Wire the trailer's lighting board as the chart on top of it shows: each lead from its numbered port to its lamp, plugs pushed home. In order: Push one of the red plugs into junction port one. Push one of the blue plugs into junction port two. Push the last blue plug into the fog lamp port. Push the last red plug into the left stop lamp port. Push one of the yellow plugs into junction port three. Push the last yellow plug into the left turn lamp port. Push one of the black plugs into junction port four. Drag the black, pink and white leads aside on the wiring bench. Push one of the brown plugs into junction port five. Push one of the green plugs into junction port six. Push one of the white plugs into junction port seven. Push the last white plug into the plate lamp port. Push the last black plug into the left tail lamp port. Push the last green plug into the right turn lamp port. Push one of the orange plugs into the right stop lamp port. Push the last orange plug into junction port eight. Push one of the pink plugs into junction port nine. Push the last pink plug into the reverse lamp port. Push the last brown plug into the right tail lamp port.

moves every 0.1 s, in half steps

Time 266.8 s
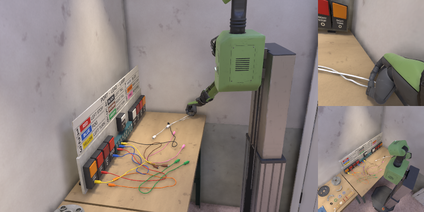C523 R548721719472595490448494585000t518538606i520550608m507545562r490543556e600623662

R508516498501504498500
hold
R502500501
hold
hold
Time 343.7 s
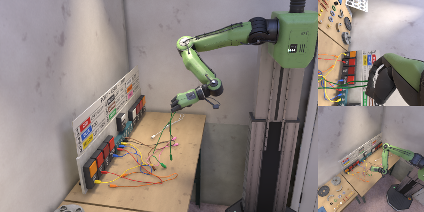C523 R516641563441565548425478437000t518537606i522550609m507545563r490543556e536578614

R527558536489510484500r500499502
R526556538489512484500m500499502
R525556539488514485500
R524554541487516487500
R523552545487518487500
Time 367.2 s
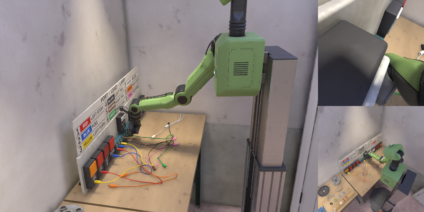C523 R451712633473589463515542590001t517535606i518557609m506545562r490543556e530639609

hold
hold
hold
R484496499
R479494499
R477494500
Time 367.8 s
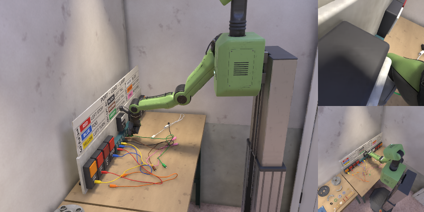C523 R451712633473589463515542590001t517535606i518557609m506545562r490543556e529638609

R477494500499500502500
R478494498
R478492498
hold
hold
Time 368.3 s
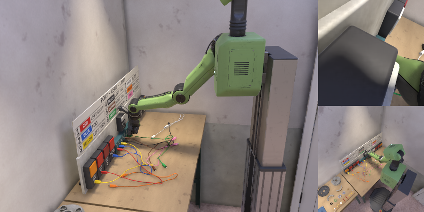C523 R450712633473589463516542589001t517535606i518557609m506545562r490543556e527637609

R488496500t502511494i503488493
R498498499502500501500t501500500i500499500
R498498499t499498500i498501500
R498496499t499497500i494502499
R508488503501500498500t500495501i498503499
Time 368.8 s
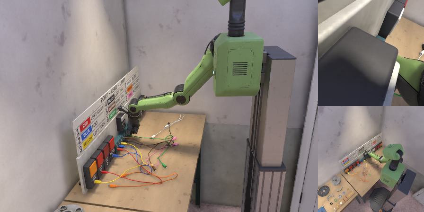C523 R449712633472589463516542589003t517534606i518559609m506545562r490543556e529639609

R519474507504500498500t500493501i499509499m500499503r500499502
R531454515508500498500t500495501i499508499m500499506r500498506
R543438525510500499500t500497500i499505499r500497507
R554436541517502506500m500500506r500498506
R564442559524502515500m500500506r500499504
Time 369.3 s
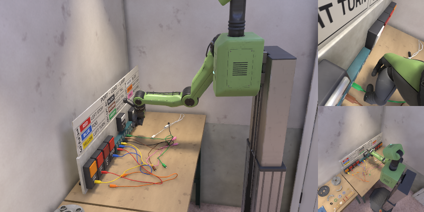C523 R459699640471591472516534593013t517527606i517567608m506544569r490540563e543644615

R571458575528498523500r500500503
R573472583530494528500m500499503
R573482586530488528500
R572486588527484524500m500500501
R571486582526480519500
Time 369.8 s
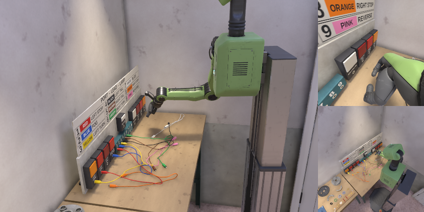C523 R478691663451587493504510599013t517527606i517567608m506543574r490540566e575642634

R568486576522476514500
R558486562517476506500
R545488549513480501500
R523494527507488500500
hold
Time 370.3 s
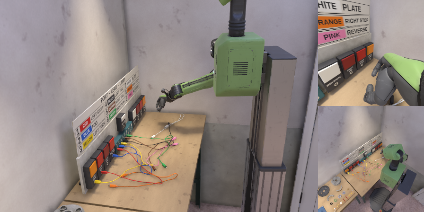C523 R492688679447585495484495599013t517527606i517567608m506544574r490540566e591625650

R500500500
hold
B501500501
B506500510
B514500525
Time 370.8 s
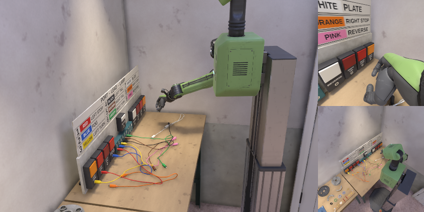C523 R490688678447585495483495598013t517527606i517567608m506544574r490540566e589624650

R492502497 B519501534
B517500529
B509500513
R509496501
hold
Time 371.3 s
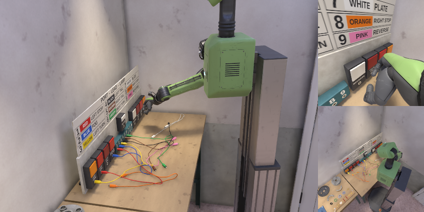C523 R471688669448585491476495597013t517527606i517567608m506544574r490540566e574625650

hold
R496502500
hold
hold
hold
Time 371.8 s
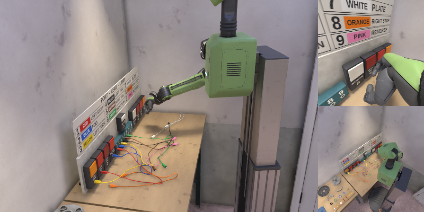C523 R472688670448585491476495597013t517527606i517567608m506544574r490540566e574625650

hold
hold
hold
R498510499e500510500
R500526500e500526500
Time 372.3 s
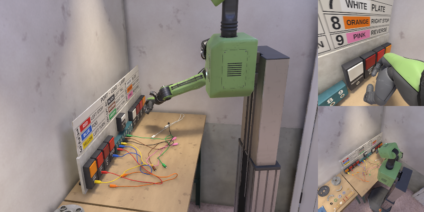C523 R473689670448585491476495597013t517527606i517567608m506544574r490540566e574625650

R503540499e500540500
R500548500e499548497
R498554499e499552494
R499552497e499550494
R501544498e500542500
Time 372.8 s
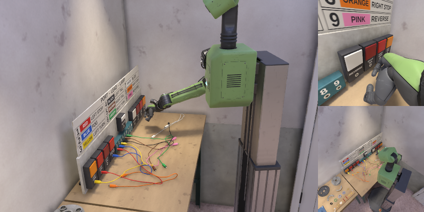C523 R473702670448585491476496597013t517527606i517567608m506544574r490540566e574639649

R502528501e502532508
R500512500
hold
hold
R501500498
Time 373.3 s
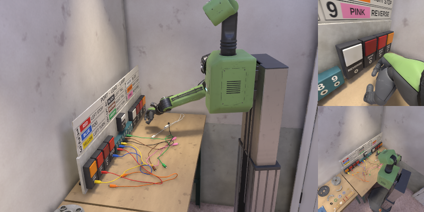C523 R473706670448585491476495597013t517527606i517567608m506544574r490540566e574643650

hold
R503500502500498500500
R515498514507484497500
R530496528511468493500
R547494541515456488500
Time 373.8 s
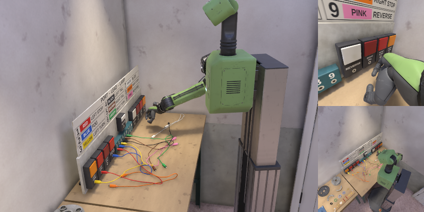C523 R476706673451586489464491593013t517527606i517567608m506544574r490540566e576636654

R559496549514446481500
R568504550511444474500
R574514544507450469500
R582526535501464472500
R586534525496480481500
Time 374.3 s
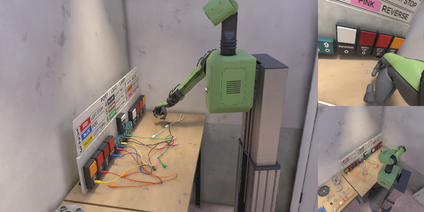C523 R496709685479596480425497567013t517527606i517567608m506544574r490540566e574610666

R578536516493496489500
R564536507493504493500
R539528501495506497500
R521518497498506499500
R509508496
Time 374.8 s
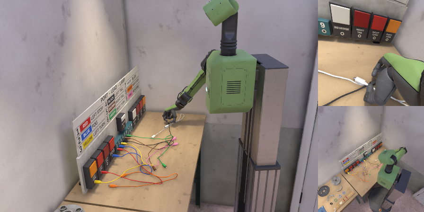C523 R511717687484596475426505567013t517527606i517567608m506544574r490540566e579614664

R502502497500502500500
hold
hold
R493500493501498503500t500503500i500497500
R485500486501496506500t501504499i501496499
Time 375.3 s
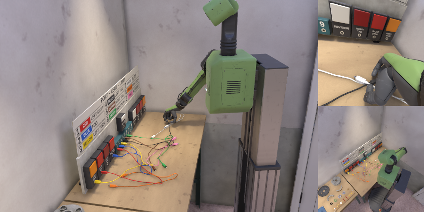C523 R510717686483596475426505567013t517528606i517567608m506544574r490540566e580614664

R482502484503494507500t500502500i500497500
R480504483502496508500t501503499i501496499m500500499
R485512486501502510500t500500501i500500501m500500501
R491520492498506511500t500501499i500497499m500500499
R495522497498508511500t500499500i500501500m500500501
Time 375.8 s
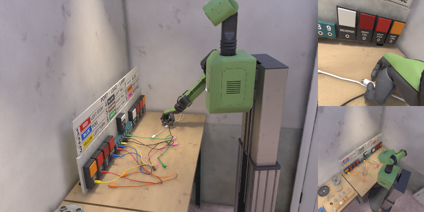C523 R506720682476594476426498567007t518531606i518563608m506544574r490540566e583623660

R498522499497510508500t500499500i500501500
R501518498497510505500
R501514498498506503500
hold
Rr500500501
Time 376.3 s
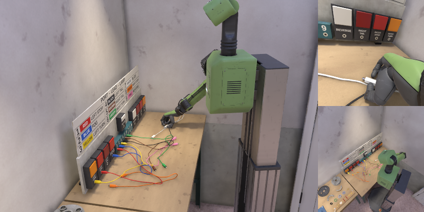C523 R505723682471593477430496571008t518530606i518564608m506544575r490540566e584629657

R503508499
R504508500497502501500
R506508499
hold
Rt500499501
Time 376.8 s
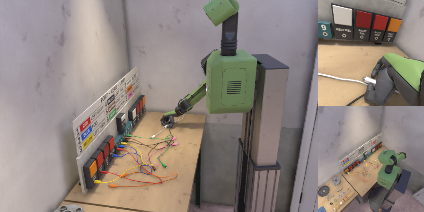C523 R505723682471593477430495571008t518530606i518564608m506544575r490540566e584629657

Rt500505500i500495500
R506510499496504502500
R504510500i500495500
Ri501495500r500500501
Rt500500499i500498499m500500499
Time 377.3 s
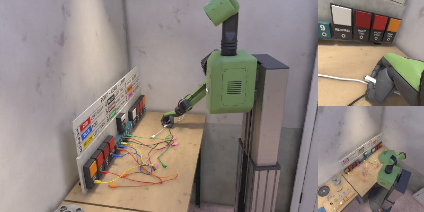C523 R505723682470593478431495572003t518534607i518559608m506544575r490540565e584630656

Rt500503498i501495497m500500497r500501499
Rt501508496i502492495r500500497
Rm500500497r500500497
R508508498i501493497m500500497r500500497
R509502496496498500500m500500497
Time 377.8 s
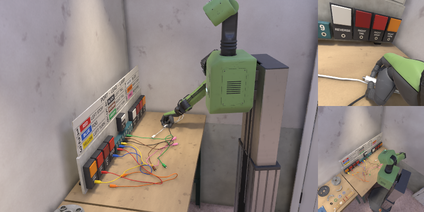C523 R504724682470593478431495572001t518534606i519557607m506544571r489541562e584630657

R509492496497494498500m500500497r501500497
R504480498498490496500m500500497r500501497
R498470499498484496500t500506498i501494498m500500497
R497466498493476503500t500503499i500496499m500500497r500501497
R498466499490472505500i501496499r500501498
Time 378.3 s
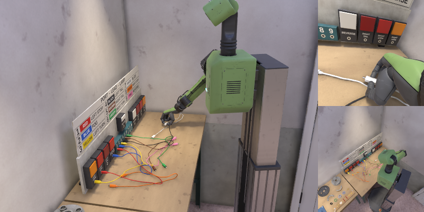C523 R505718682475593471422498562001t517534606i518557608m507544566r490542558e582621661

R502472501489476507500m500501499
R503480502490482508500
Rr500500501
R501496498499498502500
hold
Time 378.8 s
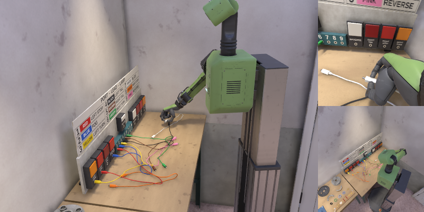C523 R506714682476589462414498551002t517534606i519557608m507545565r490543558e580619662

hold
hold
R500498500
R500486500e501488498
R500470500e501470498
R501456498e499456502
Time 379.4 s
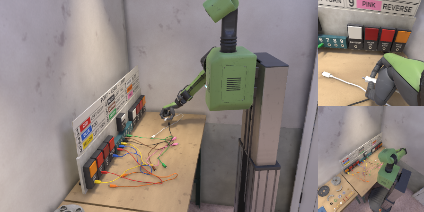C523 R505709682476589462414498551002t517534606i519557608m507545565r490543558e580616662

R502450497e496450502
R501448498e496450502
R501456498e500458500
R503470499e505472496
hold
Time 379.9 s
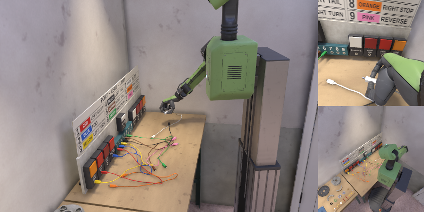C523 R506698682476589462414498551002t517534606i519557608m507545565r490543558e580604662

hold
hold
hold
R498498499
R498498499500502500500t501505498i500495497m500500501
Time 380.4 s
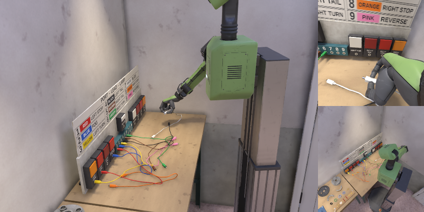C523 R505698682475589462414498551002t517534606i519557608m507545565r490543558e580604662

R497500505501506498500t502508496i501492495
R495504511501514498500t502510495i502490494m500500499r500500499
R492506521501522498500
R489506529503530499500t502510495m500500498
R487506536506536499500r500501499
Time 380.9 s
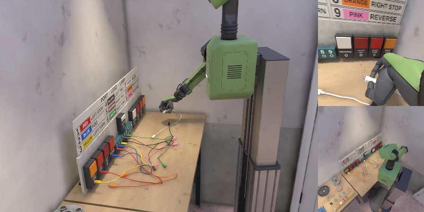C523 R503700688470590469426498567001t518534606i520557608m507545564r490543557e580605661

R484508544504542500500
R480508551507546504500
R475510555508548505500
R465516551510548506500t501513494i501488493
R457524539507548507500t502515493i502486492
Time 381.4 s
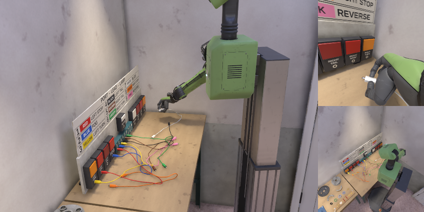C523 R496703702456590492462490592001t517534606i523557608m507545563r490543556e579616657

R445534505501546506500t502517491i501484490
R436538470494542501500t504519488i499483488m500500499
R437530442492536497500t504521487i503481486
R446516428489528495500t504520488i504482488r500500499
R457506419490520494500t503515492i503485491m500501499
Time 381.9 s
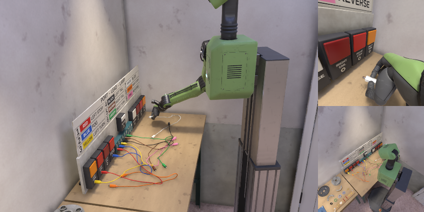C523 R481711690456590500495497600001t517535606i518557608m507545562r490543556e567635644

R467498413489516491500t503514492i503486491
R474496410489512491500t502512494i502488493
R476498410487510494500t502514492i503486491
R476502410484512499500t502513493i501487492
R476504410482514503500t503511494i497490493
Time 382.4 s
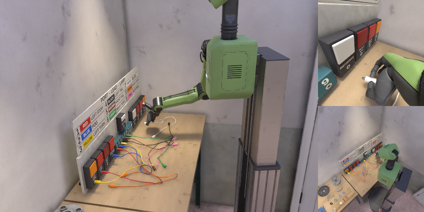C523 R474710665460591494508510599001t517535606i519557608m507546562r490543555e563643634

R474504410481516504500i500490494
R472504409480516506500m500500501
R466502410479518508500
R464504418480518506500
R457506437482514505500
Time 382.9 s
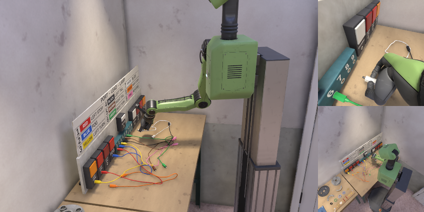C523 R465710642453587483522530593001t518535606i518557608m507546563r490543555e557650622

R456510461486510503500
R464512487
R473510505
R486506508500498500500
hold
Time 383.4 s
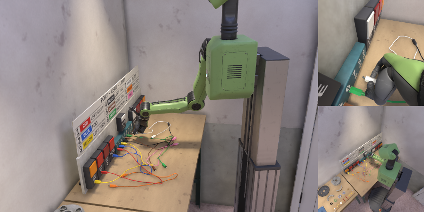C523 R457713640452585481524534591001t518535606i518557608m507546563r490543555e548651617

hold
R500498500
R493500503502494497500
R486502503503488495500
R483502504502490497500
